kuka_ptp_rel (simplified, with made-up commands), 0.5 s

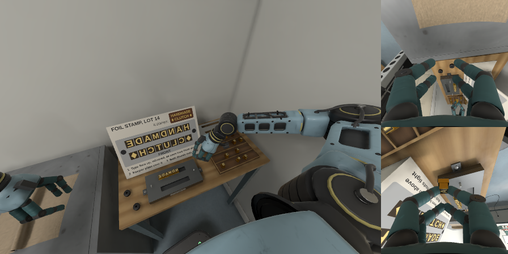R joints 92 83 -113 127 89 -48 -115, 395 -225 941, 19 42 -89, -90 43 0, 8, tips 18 -13 130, 19 11 131, -19 5 128, -19 -5 128. L joints 111 71 -115 111 -70 77 19, 421 263 1019, -8 -28 -96, 96 -27 0, 33, tips 19 25 131, 19 -24 131, -19 -24 131, -19 24 131. Torso joints 751. Base. Head -28 45. Camera 124 -39 1453, 62 -34 -71, -48 -88 0

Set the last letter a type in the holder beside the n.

R: PTP_REL {A1 -2.39, A2 -16.94, A3 -0.35, A4 -6.35, A5 2.12, A6 2.81, A7 -4.15}
R: GRIP(0.0)
L: PTP_REL {A1 0.12, A2 0.14, A3 0.02, A4 0.32, A5 -0.09, A6 0.04, A7 0.21}
L: GRIP(32.9)
